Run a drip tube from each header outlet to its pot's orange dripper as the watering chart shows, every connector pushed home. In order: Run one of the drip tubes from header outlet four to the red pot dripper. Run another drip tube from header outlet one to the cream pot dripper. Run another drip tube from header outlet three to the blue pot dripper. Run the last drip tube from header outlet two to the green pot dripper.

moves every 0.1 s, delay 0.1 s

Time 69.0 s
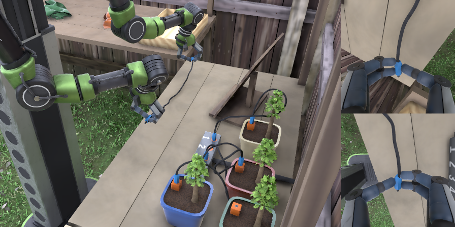C537 R484687491520598508586486451007t500487627i512511630m488511630e407628447 L528694609539592499408538510008t500513628i512488630m488489630e460628550

R528454453512508484500t500511494 L514470427483492483500
R527456452511507484500 L514471426483493485500
R527459451511507485500 L514472426482494487500
R527460451511507485500 L514474425482494488500
R528462451510506485500 L514475425482495489500
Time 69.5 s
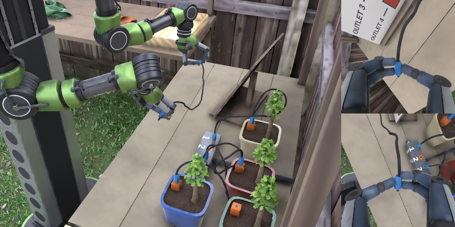C537 R497667470545586523575478438007t500487627i512511630m488511630e401630440 L536680577561578485421559487008t500513628i512488630m488489630e447631537

R528463450510506486500 L513475425481495490500
R528464449510505486500 L513475425481495490500
R528465448511505487500 L512475425480495491500
R527466448510505487500 L511475424480494492500
R527467447510504487500t500509495i500492496m500490495 L510475424479494493500
